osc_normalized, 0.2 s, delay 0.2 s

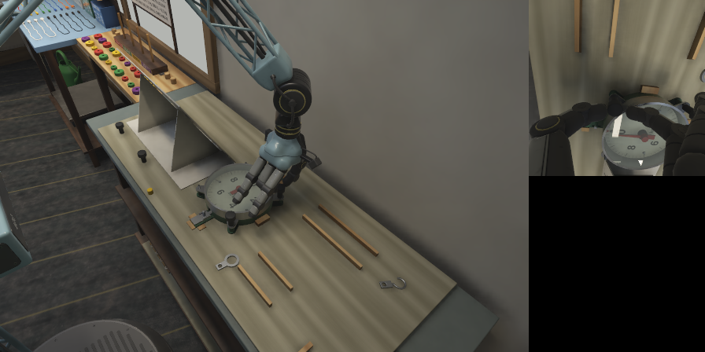R 705 -111 76, -8 -1 -100, -99 -8 8, 28, tips 0 -27 158, 30 124 158, 0 24 160, -30 123 159. Camera 268 -574 722, 46 56 -69, 78 -63 1

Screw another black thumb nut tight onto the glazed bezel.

[-0.020, 0.038, 0.105, 0.000, 0.001, 0.125, 0.58, 0.000, 0.000, 0.000, 0.000, 0.000, 0.000, 0.000, 0.006, 0.000, 0.000, 0.000, 0.000]
